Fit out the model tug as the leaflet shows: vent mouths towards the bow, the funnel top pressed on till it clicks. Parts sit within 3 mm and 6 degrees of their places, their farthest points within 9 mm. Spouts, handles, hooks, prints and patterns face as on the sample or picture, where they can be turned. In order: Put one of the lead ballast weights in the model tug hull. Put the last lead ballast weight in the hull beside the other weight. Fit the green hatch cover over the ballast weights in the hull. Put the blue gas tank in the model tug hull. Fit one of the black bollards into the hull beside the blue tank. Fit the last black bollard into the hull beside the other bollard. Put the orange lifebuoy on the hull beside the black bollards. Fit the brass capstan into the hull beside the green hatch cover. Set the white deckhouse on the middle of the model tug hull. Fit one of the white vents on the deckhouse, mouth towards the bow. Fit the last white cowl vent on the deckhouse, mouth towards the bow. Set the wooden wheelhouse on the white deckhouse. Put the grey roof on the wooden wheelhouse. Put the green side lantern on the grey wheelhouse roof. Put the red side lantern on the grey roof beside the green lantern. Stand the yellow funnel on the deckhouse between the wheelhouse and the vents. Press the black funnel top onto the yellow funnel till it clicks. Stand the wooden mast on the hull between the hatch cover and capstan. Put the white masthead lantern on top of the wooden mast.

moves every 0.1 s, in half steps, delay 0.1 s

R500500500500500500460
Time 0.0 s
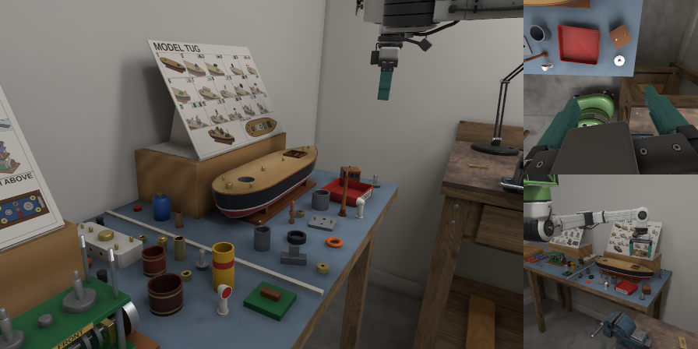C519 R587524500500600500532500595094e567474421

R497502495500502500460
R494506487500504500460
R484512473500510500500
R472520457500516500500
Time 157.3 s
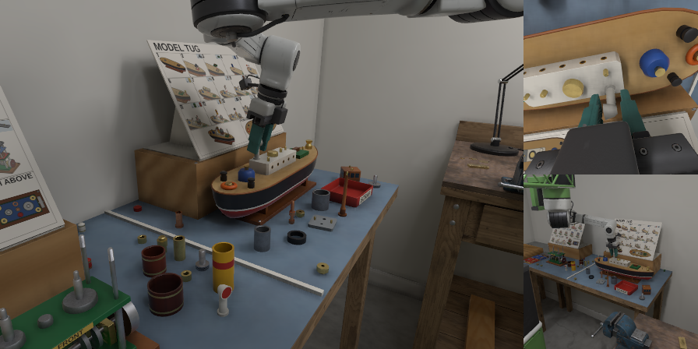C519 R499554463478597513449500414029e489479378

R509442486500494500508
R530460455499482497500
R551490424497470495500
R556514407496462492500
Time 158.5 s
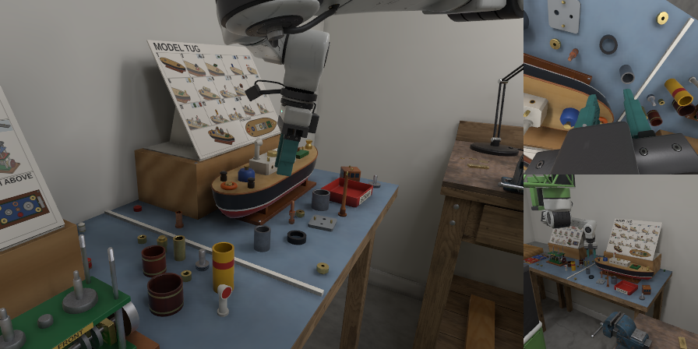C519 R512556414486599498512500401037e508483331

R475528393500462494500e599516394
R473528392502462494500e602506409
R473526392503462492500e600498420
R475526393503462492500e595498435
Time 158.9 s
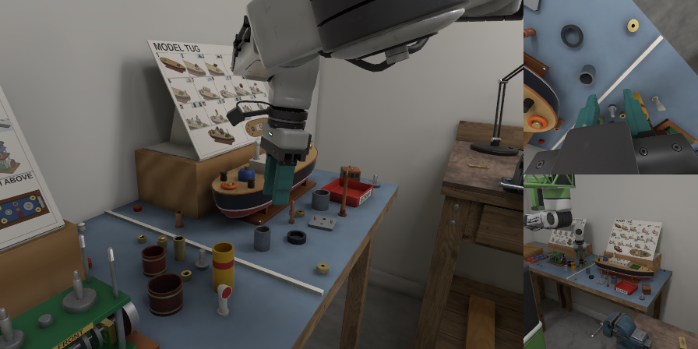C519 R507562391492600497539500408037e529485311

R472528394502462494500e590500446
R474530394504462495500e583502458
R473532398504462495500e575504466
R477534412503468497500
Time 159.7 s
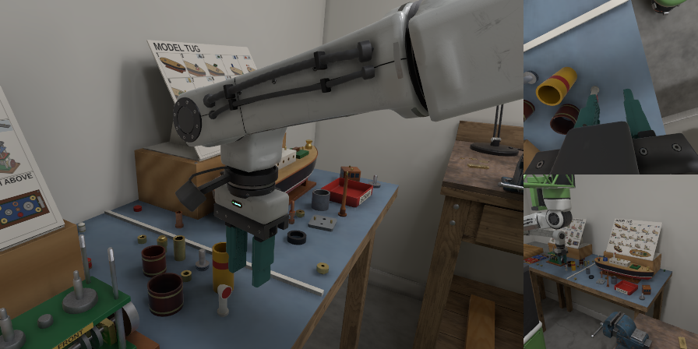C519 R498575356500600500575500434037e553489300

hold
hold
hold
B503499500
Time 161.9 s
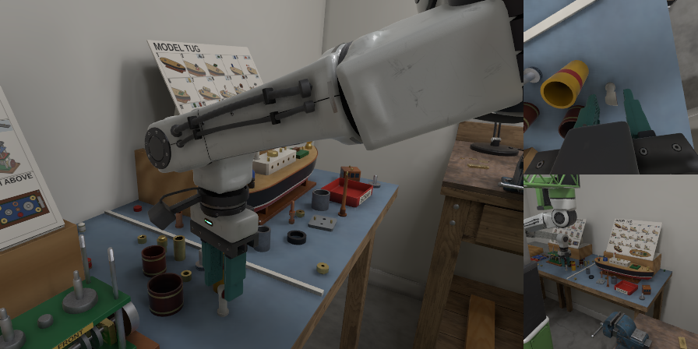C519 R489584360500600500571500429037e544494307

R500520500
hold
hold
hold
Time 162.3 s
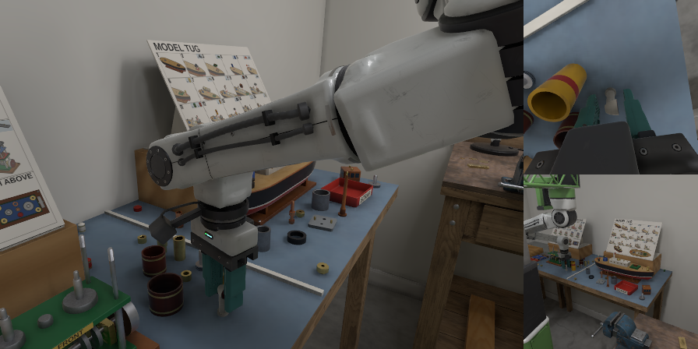C519 R489587360500600500571500429037e544495307

R500500500500500500493
hold
R500500500500500500493
hold
R500498500500500500493
hold
R500500500500500500493
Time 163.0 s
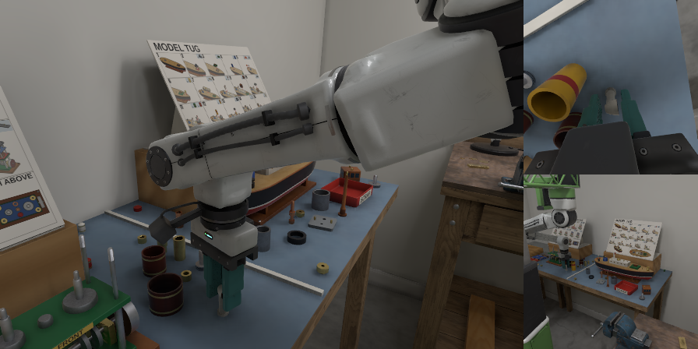C519 R489587360500600500571500429030e544495307

hold
R502500501500500500493
hold
hold
R500498500500500500493
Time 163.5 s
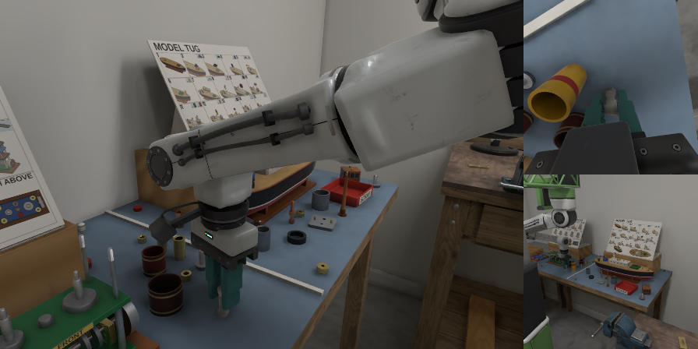C519 R489587360500600500571500429023e544495307

hold
R500500500500500500493
R500500500500500500493
hold
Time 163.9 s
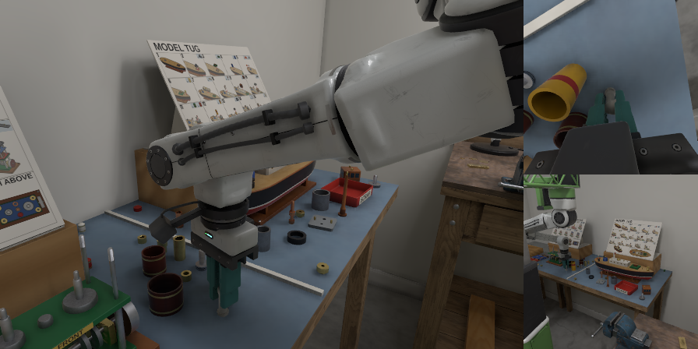C519 R489587360500600500571500429016e544495307

R500500500500500500494
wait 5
R500490500
R500478500
R501458503500498500500
R501440509500494500500
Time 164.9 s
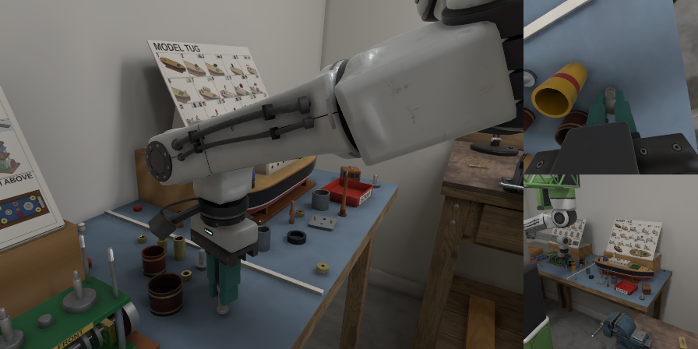C519 R489584360500600500571500429015e544493306

R503420522500484500500
R507410536500476500500
R511412550500466500500
R511420563501458498500e463476509
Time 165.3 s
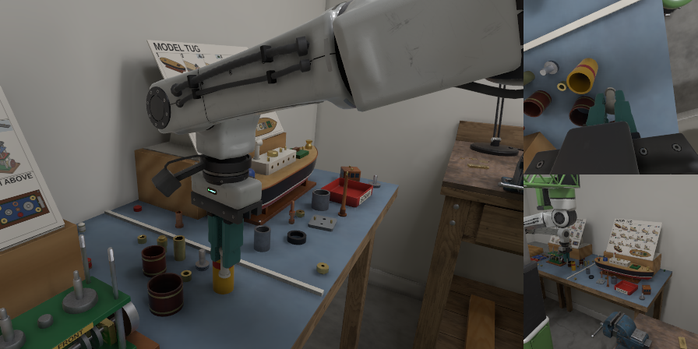C519 R490567366499600500579500439015e542486305

R512430571501454498500
R513442576500452500500
R515452581500452500500
R516460585500452500500
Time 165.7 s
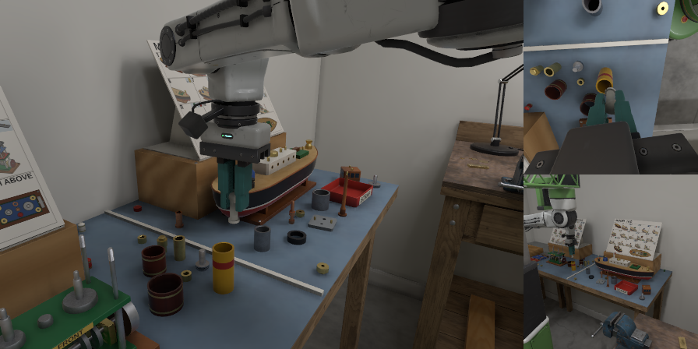C519 R493553381499600500595500469015e531484310

R515468587500450500500
R517474590500450500500
R516482592501452498500e420516564
R517486594500452500500
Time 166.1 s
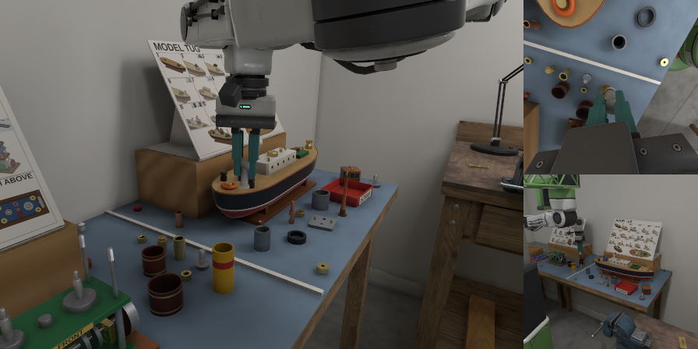C519 R496547399500600500600500504015e515488321

R518490597500452500500
R520494599500452500500
R518498599502450501500
R517500601502450501500e439524600
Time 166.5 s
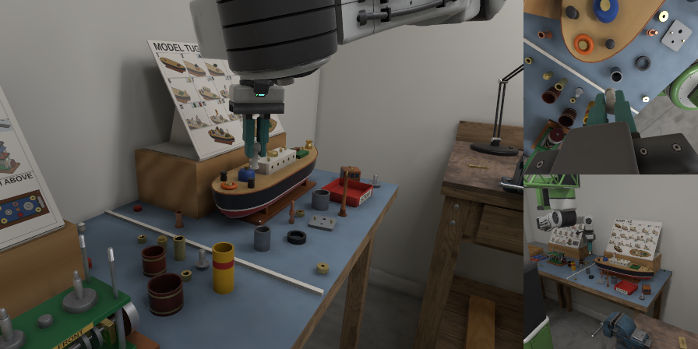C519 R500545420500600499593500537015e499493340

R517500601500452500500e444520606
R519500601500452500500e451514610
R520502599500452500500e453490609
R519506595502454501500e463488604
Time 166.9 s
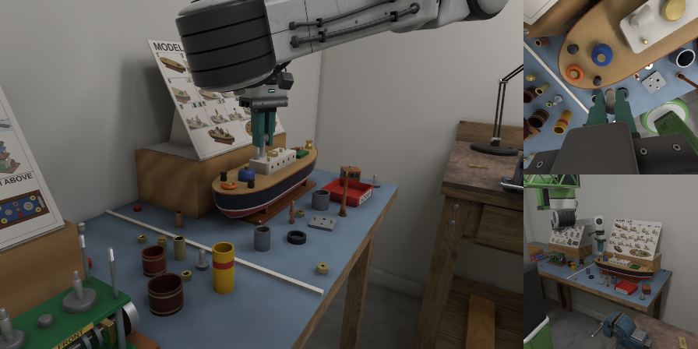C519 R504545441500600499574500567015e488495363

R515512583502460501500e477502587
R511518567502468501500
R508520540500480500500
R504518520500490500500
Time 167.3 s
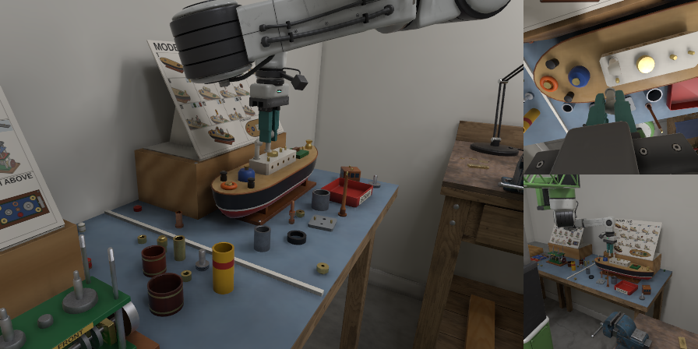C519 R506548457500600499554500584015e484497379

R502510507
hold
hold
hold
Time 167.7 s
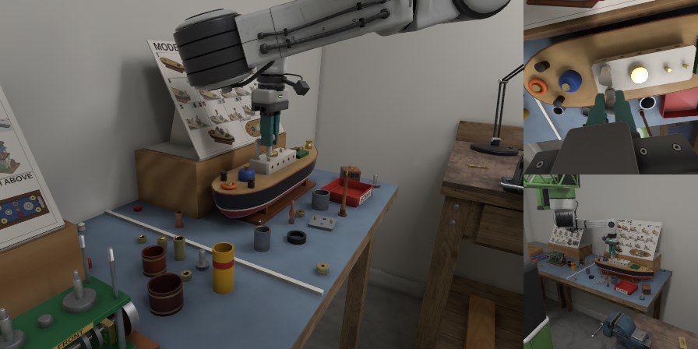C519 R507550458500600499552500586015e485498379

R499504497502498501500
R497510497
R499512497
R500512500
hold
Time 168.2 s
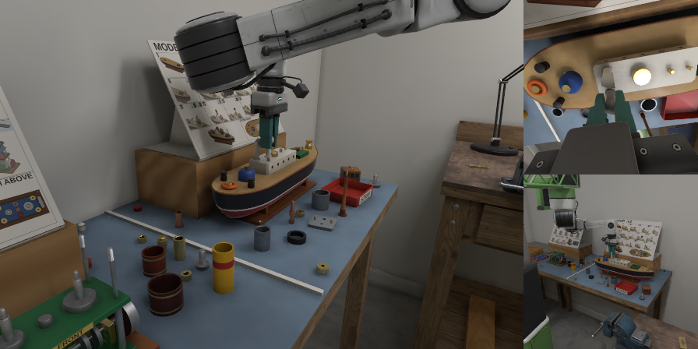C519 R506552458500600500551500586015e485499378

hold
hold
R500506500
R500510500
R500512500
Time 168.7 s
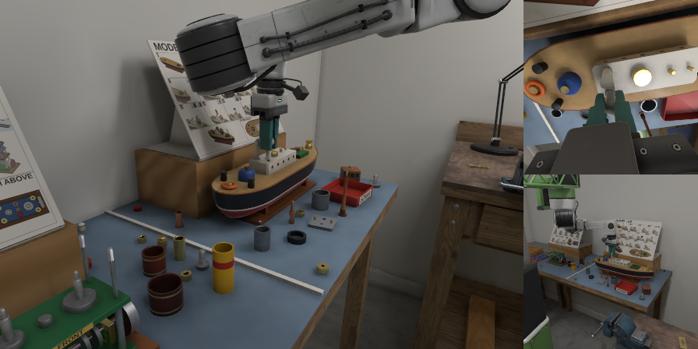C519 R506553458500600500551500586015e486500378

R501512498
hold
R498506499500500500514
hold
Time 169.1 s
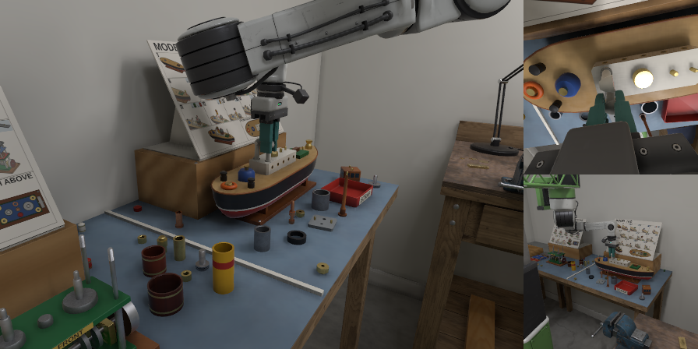C519 R506554458500600501551499586015e486500378

hold
hold
hold
hold
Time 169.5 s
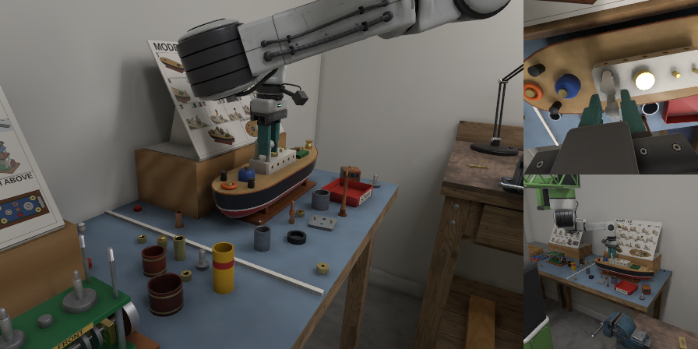C519 R506555458500600500551499586029e486501378

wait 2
R502488501
R502476501
R502458501
R507444504500500500540
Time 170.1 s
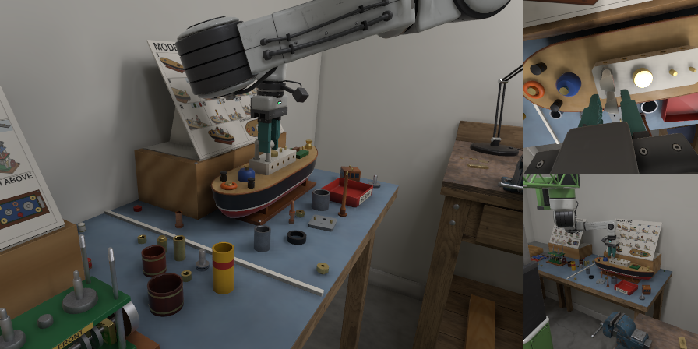C519 R506552458500600500551500586029e485499378

R532450525500494500540e487474544
R559468549500488500540e489486577
R577492566498484499540e492486601
R580508569498482499533e496482606
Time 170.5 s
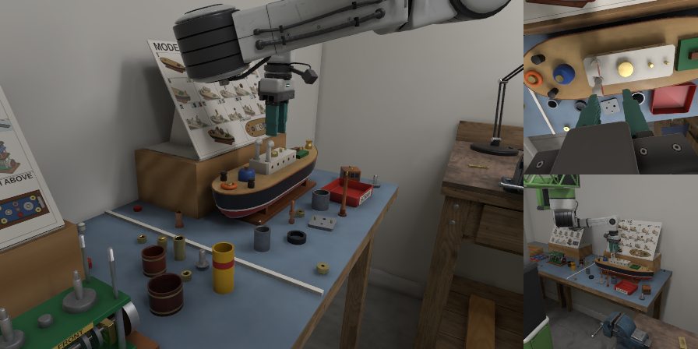C519 R515543465500600500546500589044e483495392

R581518567500480500500e507494606
R581524567502480501500
R581528567500482500500
R579530566500482500500
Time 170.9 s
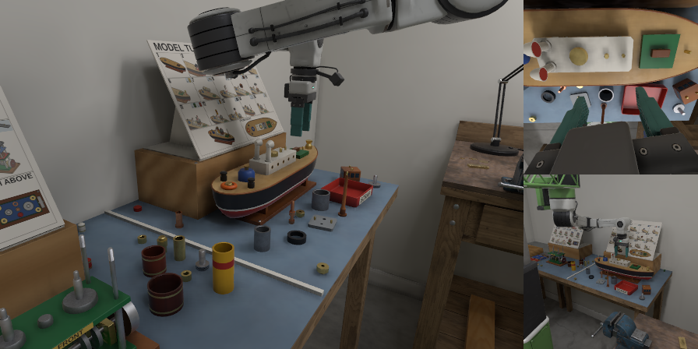C519 R532548479500600500533500594072e486496414

R579532566500482500500
R579532566502482501500e546522591
R579534566502482501500e549520586
R577536566500482500500e553520581
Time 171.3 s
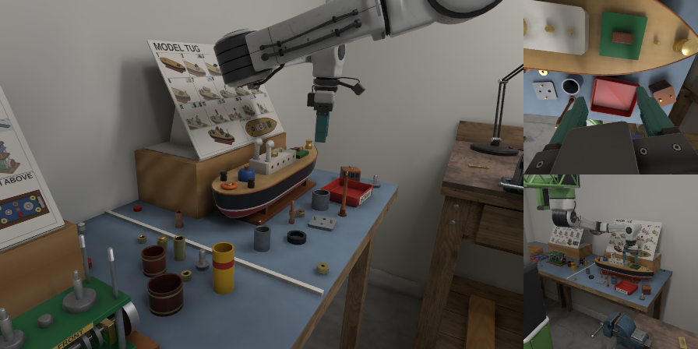C519 R548554494499600499520501598072e496501434

R578538564501482498500e559522576
R578538564503482499500
R575544561502482501500
R568552556500484500500
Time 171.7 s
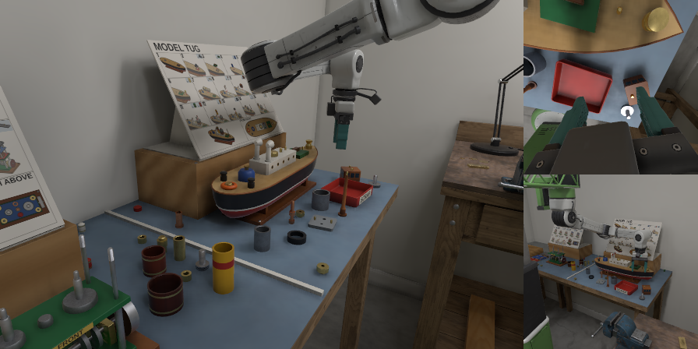C519 R565563507500600499507501600072e509506450

R551556544500488500500
R532554530502492501500e537518523
R516542514
R506528506
